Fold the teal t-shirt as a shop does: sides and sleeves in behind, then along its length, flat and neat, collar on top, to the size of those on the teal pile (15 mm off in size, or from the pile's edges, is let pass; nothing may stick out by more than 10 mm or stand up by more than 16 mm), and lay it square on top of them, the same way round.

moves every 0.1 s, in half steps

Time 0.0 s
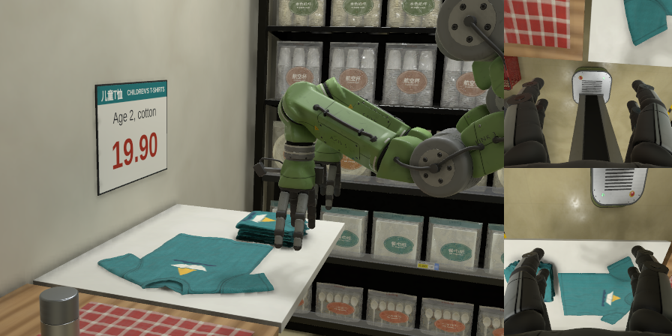C511 R546585607500600500472500404126t518426647i518574647m482574647r482426647e609548572 L521585532500600500527500596126t518574647i518426647m482426647r482574647e577540482

R502498499 L502498499
B502497500
B508490499
B516481498
B524471497
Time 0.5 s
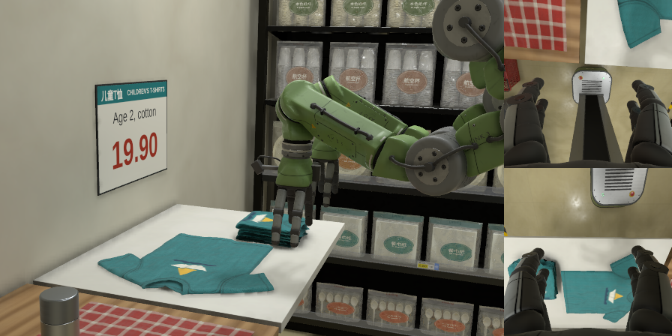C511 R545584610500600500472500404126t518426647i518574647m482574647r482426647e607548577 L520584535500600501528499596126t518574647i518426647m482426647r482574647e575540487

B531463496
B536456495
B540452495
B541450495
L502500496 B541449495
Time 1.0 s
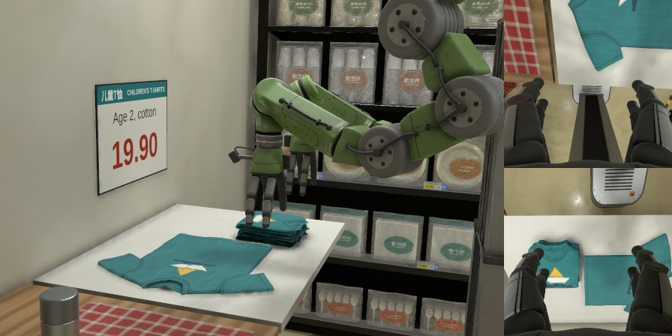C511 R532585644500600499470500404126t518426647i518574647m482574647r482426647e596548604 L506585570500600500530500596126t518574647i518426647m482426647r482574647e563540515

B540451494
B537455495
B532461496
B526469497
B519477497
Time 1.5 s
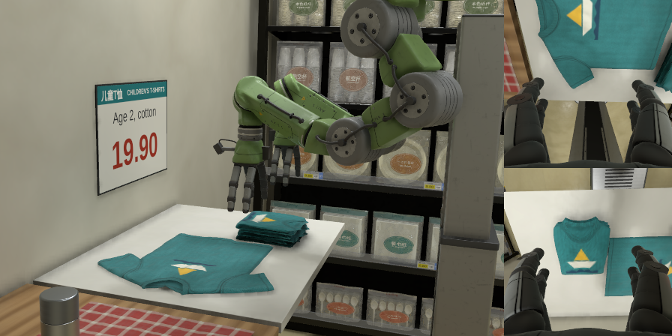C511 R524585670500600499469499405126t518426647i518574647m482574647r482426647e586548631 L497585595500600499531501595126t518574647i518426647m482426647r482574647e552540542

B511487498
hold
hold
hold
hold
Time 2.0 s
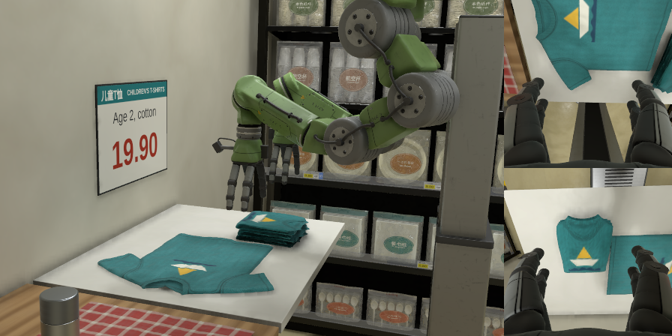C511 R523584672500600500469500405126t518426647i518574647m482574647r482426647e585548635 L496585598500600500531500595126t518574647i518426647m482426647r482574647e550540546

hold
hold
hold
hold
R504498495
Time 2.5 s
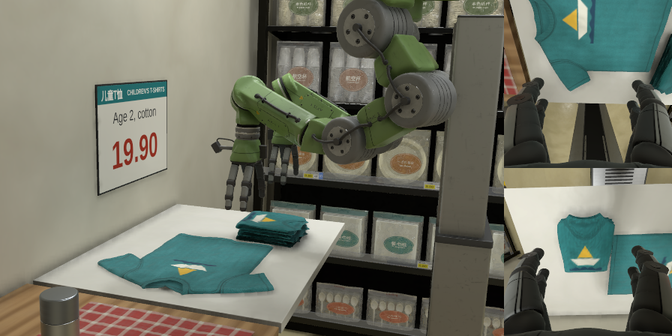C511 R523585673500600499469499405126t518426647i518574647m482574647r482426647e585548635 L495585599500600500531500595126t518574647i518426647m482426647r482574647e550540547

hold
Li500501500m500501500r500499500
R496498498500498500500 L497502499500498500500t500499500
R491500496500494500500t500502500i500499500m500499500r500501500 L493504500500494500500t500498500i500502500m500502500r500498500
R486500492500492500500t500504501i500495502m500495502r500505502 L489506498500492500500t500496501i500505502m500505502r500495502
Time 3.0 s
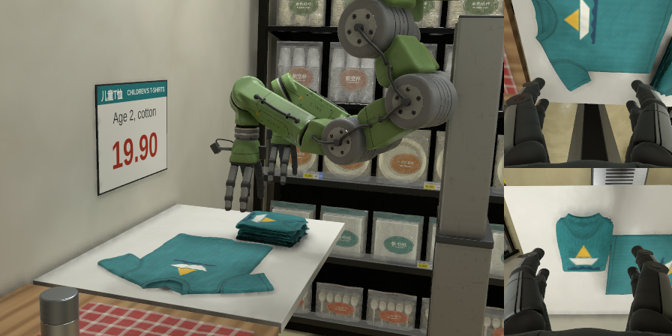C511 R522585672500600500471500404126t518426647i518574647m482574647r482426647e584548636 L495585598500600500530500596126t518573647i518427647m482427647r482573647e549540547

R481500488500488500500t500501500i500499500m500499500r500501500e490492504 L486506497500488500500t500499500i500501500m500501500r500499500
R474498486500484500500t500503501i500496502m500496502r500504502e487488506 L481510496500484500500t500497501i500504501m500504501r500496501
R470500483501482502500t500512503i500482504m500482504r500518504 L478512495500482500500t500490503i500515504m500515504r500485504
R465502482501480502500t500503499i500498499m500498499r500502499 L472516494501480502500t500497499i500502499m500502499r500498499
R459502481500476500500t500501499i500501498m500501498r500499498 L468516494501476502500t500495501i500508502m500508502r500492502
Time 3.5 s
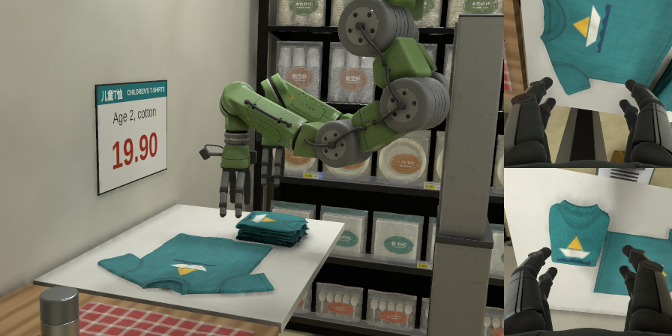C511 R513585668500600500487500401111t518435648i518562649m482562649r482438649e580547637 L488589597500600500513500599112t518565648i518437649m482437649r482563649e546542549

R457506480500474500500t500498497i500505496m500505496r500495496 L465518494500472500500t500505498i500492497m500492497r500508497
R456506478499472503500t500502499i500500498m500500498r500500498 L462520493500472500500t500499499i500499498m500499498r500501498
R456508478499470503500t500504499i500497499m500497499r500503499 L461520494501472502500t500498499
R455508481500470500500t500506500i500496500m500496500r500504500 L463520495501472502500t500494499i500503499m500503499r500497499
R456510483500472500500i500495500m500495500r500505500 L462520493498470501500t500495499i500503499m500503499r500497499
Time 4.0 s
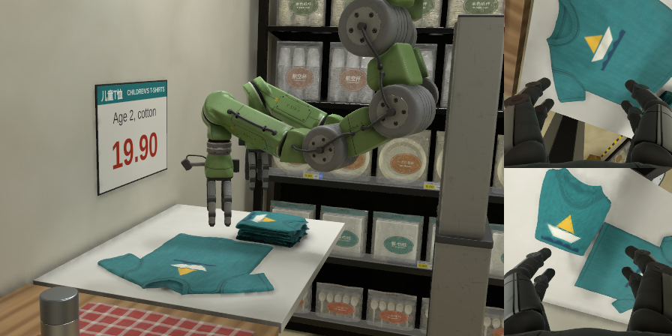C511 R501588664501600500513500401109t518439646i518563647m482563647r482437647e572547639 L478595596501600500487500599110t518563647i518436647m482436647r482564647e540545552

R457510485501472502500i500495500m500495500r500505500 L462520493498470501500t500496500i500504500m500504500r500496500
R458510486501472502500i500495500m500495500r500505500 L462520493501472502500i500504500m500504500r500496500
R459512491501472502500t500503500i500495500m500495500r500505500 L463518495501472502500t500497500i500505500m500505500r500495500
R460512492499470503500t500505500i500495500m500495500r500505500 L462518493501472502500t500498500i500505500m500505500r500495500
R461512494498470501500t500504500i500495500m500495500r500505500 L462520493501470502500t500496500i500505500m500505500r500495500
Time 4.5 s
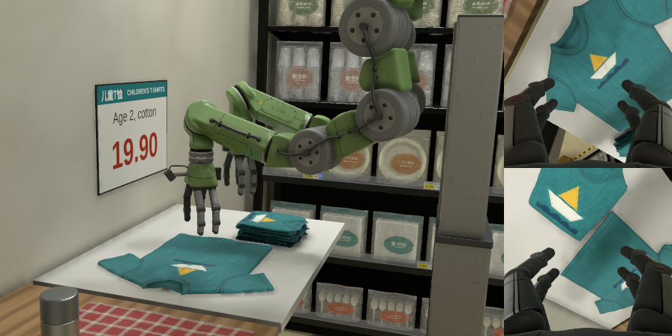C511 R489592661500600500539500408096t518444646i518556647m482556647r482444647e562547641 L467600595501600500461500592099t518558647i518443647m482443647r482557647e533547555

R461514494500472500500t500507500i500495500m500495500r500505500 L462520496500470500500t500493500i500505500m500505500r500495500
R462516496501472502500t500503500i500495500m500495500r500505500 L461520494500472500500t500496500i500505500m500505500r500495500
R462518496501470502500t500507500i500495500m500495500r500505500 L462520493501472502500t500493500i500505500m500505500r500495500
R463520498499470503500t500502500i500495500m500495500r500505500 L462520493499470503500t500498500i500505500m500505500r500495500
R463524498499472503500t500507500i500495500m500495500r500505500 L463520495499470503500t500493500i500505500m500505500r500495500
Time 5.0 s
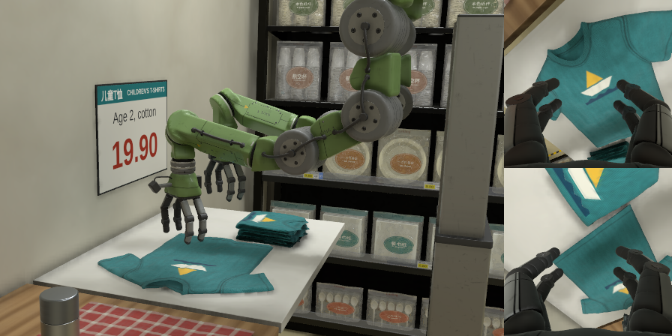C511 R479596660500600500560500420083t518451646i518549646m482549646r482451646e553546642 L457606594501600500440500580085t518550647i518449647m482449647r482551647e525547557

R464526499501472502500t500502500i500495500m500495500r500505500 L463518495501472502500t500493500i500505500m500505500r500495500
R464528499500472500500t500507500i500495500m500495500r500505500 L463520495500472500500t500492500i500505500m500505500r500495500
R464532499500472500500t500502500i500495500m500495500r500505500 L461520494500472500500t500499500i500505500m500505500r500495500
R464534499501470502500t500507500i500495500m500495500r500505500 L462520493501472502500t500496500i500505500m500505500r500495500
R465534501501470502500t500502500i500495500m500495500r500505500 L462518493501470502500t500499500i500505500m500505500r500495500
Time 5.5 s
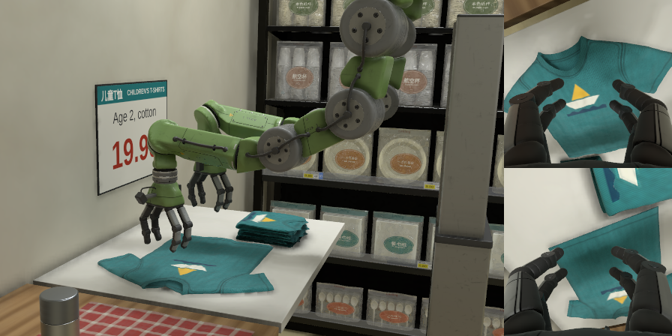C511 R468606660501600500581500441068t518458647i518542646m482542646r482458646e544545643 L446612592501600500419500559070t518543647i518457647m482457647r482543647e516546559

R468534501499472503500t500505500i500495500m500495500r500505500 L463518495501472502500t500498500i500505500m500505500r500495500
R471534502499474503500t500505500i500495500m500495500r500505500 L466518495499474503500t500496500i500505500m500505500r500495500
R474534504501476502500i500495500m500495500r500505500e467472507 L471516495498476501500t500495500i500505500m500505500r500495500e482496505
R477530505501478502500t500505500i500495500m500495500r500505500 L473512496500478500500t500495500i500505500m500505500r500495500e468492506
R483524504501482502500t500506499i500492499m500492499r500508499 L476510496500482500500t500495500i500505500m500505500r500495500e473486505
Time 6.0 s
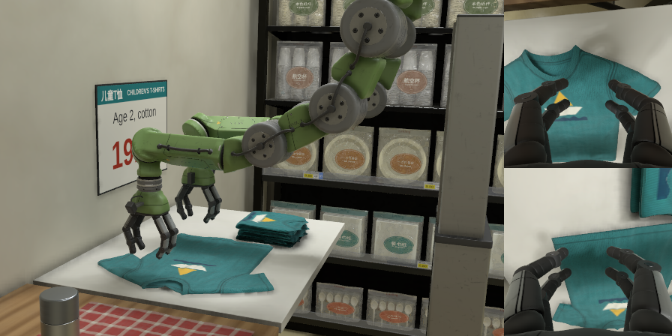C511 R460615661500600500592500461055t518464647i518535646m482535646r482465646e536540645 L437617591501600500408501539058t518537647i518464647m482464647r482536647e508545561

R488520503500486500500t500514497i500480496m500480496r500520496 L482508497501486502500t500493499i500509499m500509499r500491499e477486505
R489512502498490501500t500501500i500499500m500499500r500501500 L486504497501490502500t500484497i500523495m500523495r500477495
R492508503499492503500t500498501 L493504497500492500500t500499500i500501500m500501500r500499500
R497504502 Lt500503501
L502500499
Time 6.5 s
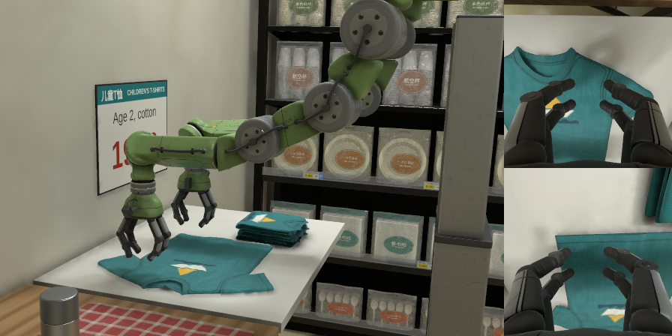C511 R458618662500600500595500468048t518468646i518531646m482531646r482469646e532540646 L434618591501600500405501532042t518530646i518473646m482473646r482527646e504542562

hold
hold
hold
R503500498
hold
L503496498
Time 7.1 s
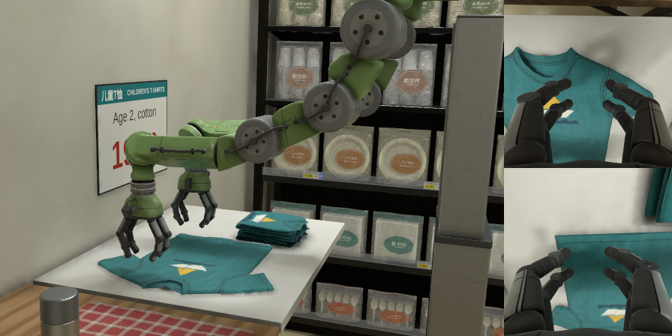C511 R458618662500600500595500468049t518467647i518533646m482533646r482467646e532540646 L434619591500600500405500532050t518533647i518468646m482468646r482532646e504542562

hold
hold
hold
R503500501 L503502501
R503506501 L503506501
R502512499 L502510499501498502500
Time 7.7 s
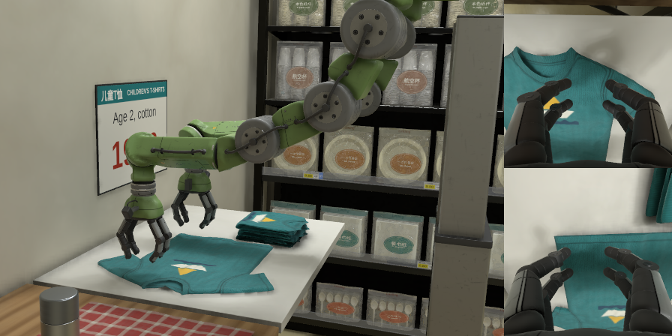C511 R458620662500600500595500468049t518467647i518533646m482533646r482467646e532540646 L434619591500600500405500532050t518533647i518468646m482468646r482532646e504542562

R502514499 L502514499
R502516499502498499500 L503518498
R502518499 L502518499
R502518499 L502518499
R502518499 L503518498
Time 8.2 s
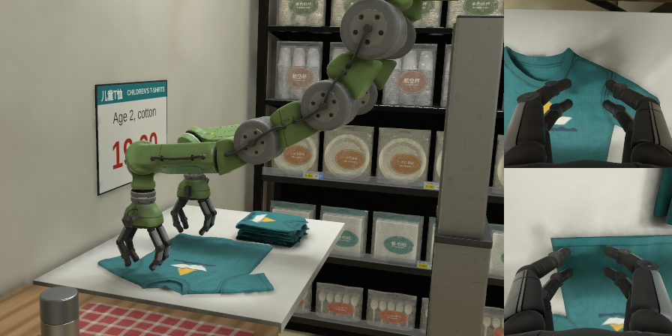C511 R457624662500600501595500468049t518467647i518533646m482533646r482467646e530540646 L434624591500600500405500532050t518533647i518468646m482468646r482533646e504543562

R503518501 L504518500
R503516501 L503516501
R503516501 L502516499
R502516499 L502516499500498500500
R502512499 L502514499
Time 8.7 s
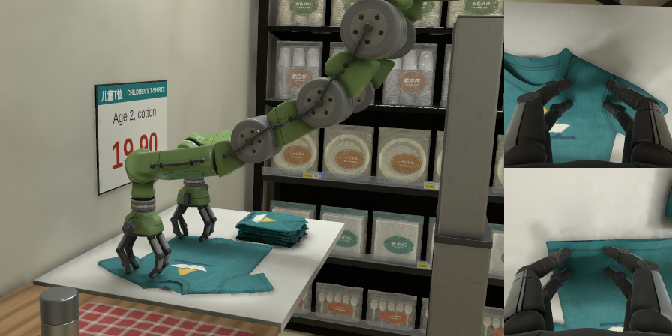C511 R457630662501600501595500468049t518467647i518533646m482533646r482467646e529540646 L434630591500600500405500531050t518533647i518468646m482468646r482533646e502543562

R502506499 L503508498
L503502498
R504500500
hold
hold
hold
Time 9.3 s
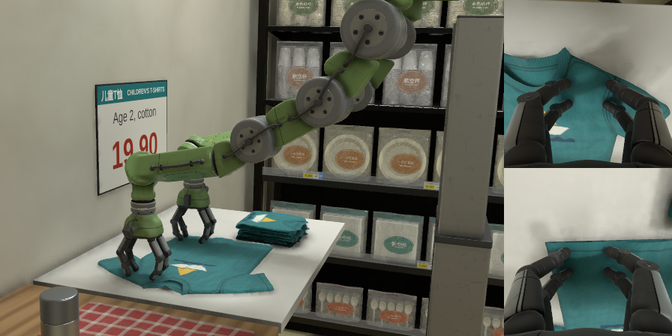C511 R457630662500600501595500468049t518467647i518533646m482533646r482467646e528540647 L434630591500600500405500531050t518533647i518468646m482468646r482533646e502543563

hold
R504496500
R506496498
hold
hold
hold
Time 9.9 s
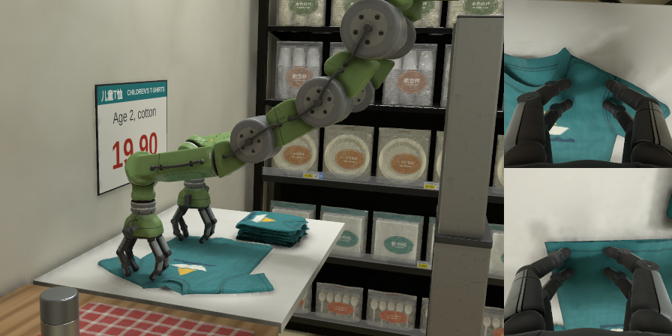C511 R458630662500600501595500468049t518467647i518533646m482533646r482467646e529540646 L434630591500600500405500531050t518533647i518468646m482468646r482533646e502543563

R502500499 L502502499
R502502499 L502504499
R502502499
hold
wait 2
Rt500503500i500496500m500496500r500504500 Lt500497499i500503500m500504500r500497500
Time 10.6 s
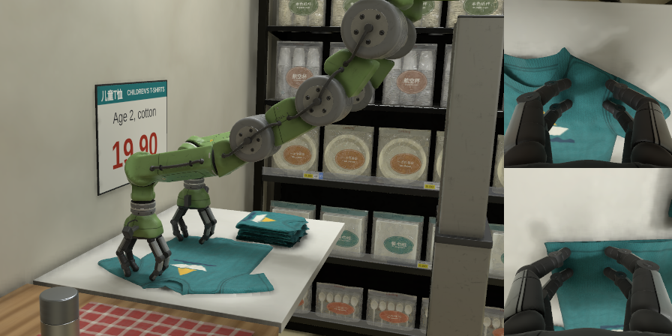C511 R457631662500600501595500468049t518467647i518533646m482533646r482467646e528540647 L434631591500600500405500531050t518533647i518467646m482467646r482532646e501542563

Rt500509498i500488498m500488498r500512498 Lt500491498i500512498m500512498r500488498
Rt500515496i500479495m500479495r500521495 Lt500486496i500520495m500520495r500480495
Lt500487497i500519495m500519495r500481495
Rt500508499i500490498m500490498r500510498 Lt500491499i500512498m500512498r500488498
Rt500502501i500499501m500499501r500501501 L504498500t500497501i500503501m500503501r500497501
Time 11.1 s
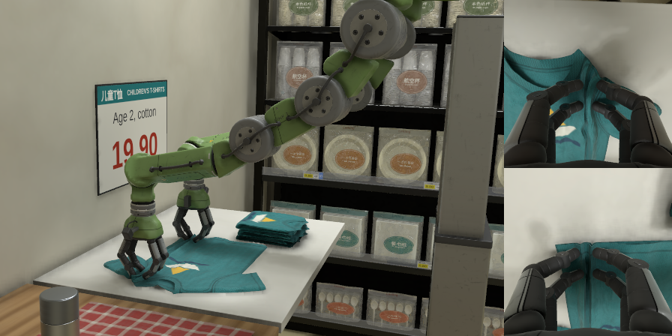C511 R457631662500600501595500468016t518482643i518514642m482514642r482487642e528540647 L434631591500600500405500531016t518518643i518486642m482487642r482513642e501542563

Rt500500502i500502502m500502502r500498502 Li500498502m500498502r500502502
Rt500495502i500507503m500507503r500493503 Lt500505502i500493503m500493503r500507503
R504498500t500492502i500511503m500511503r500489503 Lt500509502i500488503m500488503r500512503
Rt500491502i500512503m500512503r500488503 Lt500509502i500487503m500487503r500513503
Lt500508502i500488502m500488502r500512502
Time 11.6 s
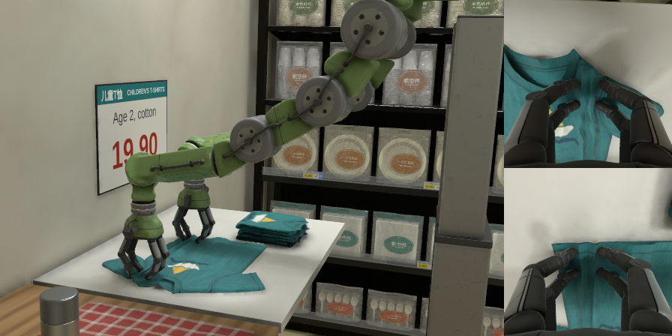C511 R457631662500600501595500468028t518477646i518521646m482521646r482479646e528540647 L434631591500600500405500531027t518523646i518480645m482480645r482520645e502542563

Ri500506501m500506501r500494501 Lt500506501i500491501m500490501r500509501
Rm500504500r500496500 Li500493501r500507501
Ri500503500r500496500 Lt500503500i500494501m500494501
Rt500501500i500501500m500501500r500499500 Lt500496499i500503499m500504499r500496499
Ri500499500m500499500r500501500 Lt500486496i500518495m500519495r500481495
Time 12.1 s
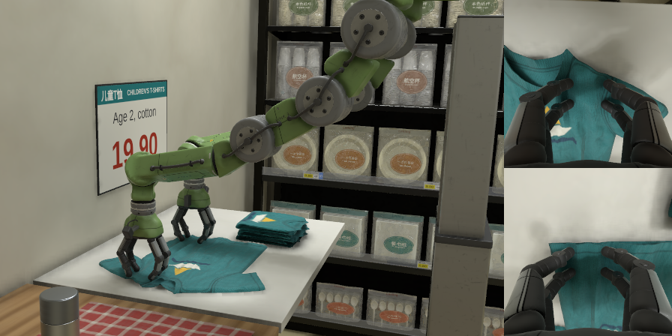C511 R457631662500600501595500468039t518473647i518528647m482528646r482471647e528540647 L434631591500600500405500531043t518530647i518471646m482470647r482529647e501542563

Rt500506498i500491498m500492498r500509498 Lt500475492i500533488m500534488r500466488
Rt500511497i500484496m500485496r500516496 Lt500472489i500538482m500538482r500462482
Rt500512496i500482495m500483495r500518495 Lt500483494i500523491m500522491r500477490
Rt500509497m500487496 Lt500492498i500510497m500513496r500487496
Rt500504500i500495500m500495500r500505500 Lt500498500i500504500m500506499r500494499
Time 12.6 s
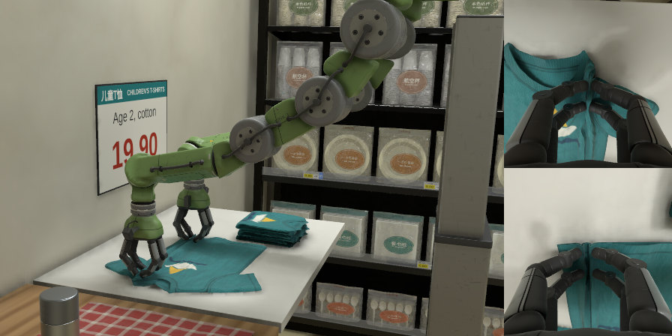C511 R457631662500600501595500468010t518485643i518511642m482512642r482488642e528540647 L434631591500600500405500531001t518510642i518494640m482492641r482508641e502543563

Rt500500502i500501502m500501502r500499502 Lt500507503i500492504m500494503r500506503
Rt500498502i500504502m500504503r500496502 Lt500513504i500483506m500485505r500515505
Rt500499502i500503502r500497502 Lt500514504i500481506m500484505r500517505
Li500487503m500486503
Rt500499501i500502501m500502501r500498501 Lt500506501i500492501m500491501r500509501
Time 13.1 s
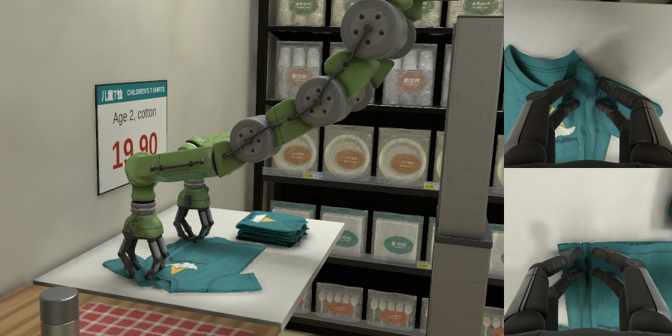C511 R457631662500600501595500468013t518485645i518514645m482514645r482486645e528540647 L434631591500600500405500531027t518522646i518480646m482480646r482520646e502542563

Rr500498501 Lt500504501i500494501m500493501r500507501
Ri500501501m500501501 Lt500501500i500498500m500497500r500502500
Rt500498501i500503501m500502501r500497501 Lt500493498i500509498m500510498r500489497
Rt500495501i500505501m500505501r500495501 Lt500483495i500522493m500523493r500476492
Rt500494501i500507501m500506501r500493501 Lt500475490i500533485m500534485r500466484
